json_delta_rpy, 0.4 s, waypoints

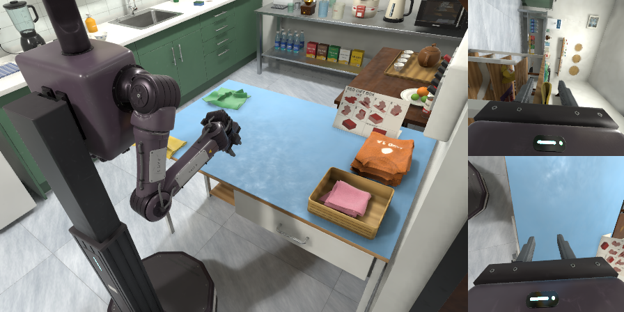R 400 -233 981, 47 0 -88, 88 0 47, 45. L 459 440 802, 100 -9 0, 0 0 100, 51. Base. Camera -413 -777 1739, 64 44 -63, 52 -85 -6

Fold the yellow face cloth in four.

{"right": {"position": {"x": 0.3, "y": 0.0, "z": -0.1}}, "left": {"position": {"x": 0.1, "y": -28.6, "z": -0.6}, "rotation": {"roll": 0.1, "pitch": -0.5, "yaw": 0.5}}, "base": {"forward": 0.0, "left": 0.2, "turn_left": 0.0}}
